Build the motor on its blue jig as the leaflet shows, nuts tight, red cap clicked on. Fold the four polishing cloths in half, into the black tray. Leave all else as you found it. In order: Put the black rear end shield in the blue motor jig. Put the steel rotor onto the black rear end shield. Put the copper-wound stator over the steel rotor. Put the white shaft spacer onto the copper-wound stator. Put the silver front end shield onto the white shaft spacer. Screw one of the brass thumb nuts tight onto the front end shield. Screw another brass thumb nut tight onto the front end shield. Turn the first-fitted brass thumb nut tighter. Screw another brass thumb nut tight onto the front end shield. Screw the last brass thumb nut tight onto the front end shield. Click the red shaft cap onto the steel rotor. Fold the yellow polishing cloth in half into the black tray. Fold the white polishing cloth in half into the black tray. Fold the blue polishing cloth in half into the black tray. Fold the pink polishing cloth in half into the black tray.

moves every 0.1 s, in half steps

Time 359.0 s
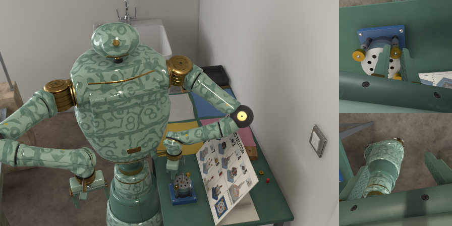C540 R424771446500600500406500467097e353700450 L499813511500600500516500599019e566733519

L500498500500550500500
L500498500498572500500
L500498500498578500500
L500498500498580502500
L500498500500580502500
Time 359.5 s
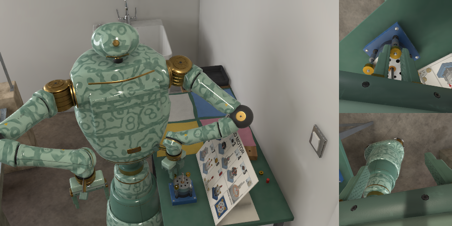C540 R424771446500600500406500467097e353700450 L499813511500600500570500571019e565729515

L500498500500580500500
L500498500498580500500
L500498500498580500500
L500498500500580502500
L500498500500580502500
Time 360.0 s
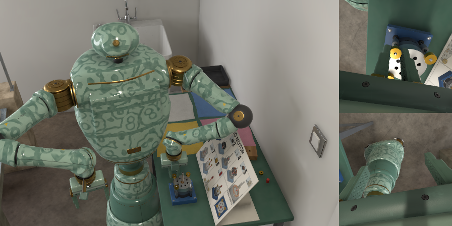C540 R424771446500600500406500467097e353700450 L499813511500600500600500505019e562725510

L500498500498582500500
L500498500498580500500
L500498500500578500500
L500500500500580500500
L500500502500580502500
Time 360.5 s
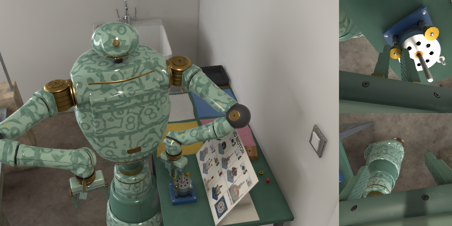C540 R424771446500600500406500467097e353700450 L499813511501600500576499435019e558719504

L500500502500580502500
L500500502500580500500
L502500502500578500500
L502500502500580500500
L500500502500580500500
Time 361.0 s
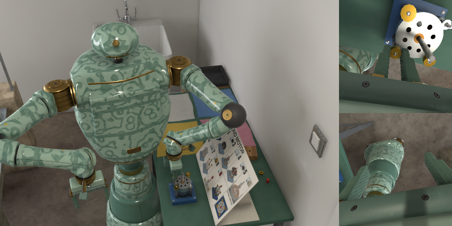C540 R424771446500600500406500467097e353700450 L499813511500600499512499401019e552712497

L500498502500562500500
L500498502500530500500
L500498502500508500500
hold
hold
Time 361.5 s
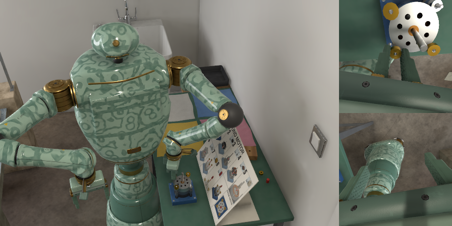C540 R424771446500600500406500467097e353700450 L499813511500600499483499401019e550710495

L500500502500500500512
hold
hold
hold
hold
L500498500500472500500
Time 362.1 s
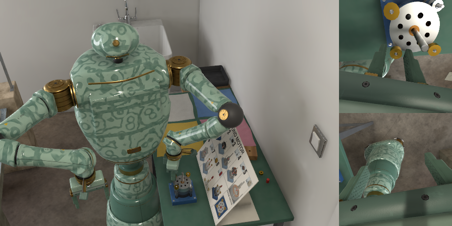C540 R424771446500600500406500467097e353700450 L498813511500600499483499401031e550711495

L500498500500426500500
L500500500500392500500
L500500500500382498500
L500500500500380498500
L500500502500380500500
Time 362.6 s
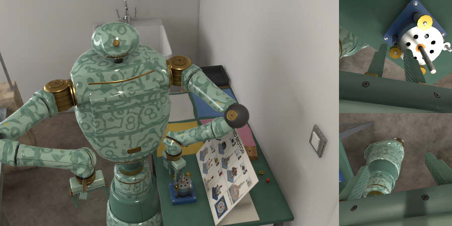C540 R424771446500600500406500467097e353700450 L499813511501600500568499427031e557718503

L500500502500380500500
L498500502500378498500
L498500500500378498500
L498498500500380500500
L500498500500380500500
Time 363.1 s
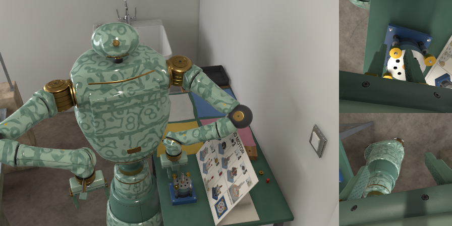C540 R424771446500600500406500467097e353700450 L499813511500600500595500530031e563726512

L500500500500380500500
L500500500500378500500
L500500502502380500500
L498500502502408500500
L498500500500452498500
